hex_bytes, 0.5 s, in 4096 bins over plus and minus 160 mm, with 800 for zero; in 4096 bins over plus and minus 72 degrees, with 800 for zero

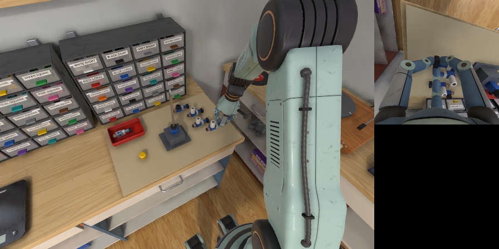R 156 625 506, -11 99 -4, -97 -12 -21, 10, tips 0 -12 146, 11 7 146, -12 6 146. Base. Head -28 52. Camera 693, 0 78 62, 100 0 0

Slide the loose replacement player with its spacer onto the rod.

800A972D780D80C802FFF800800800800800800800800800800800800800800
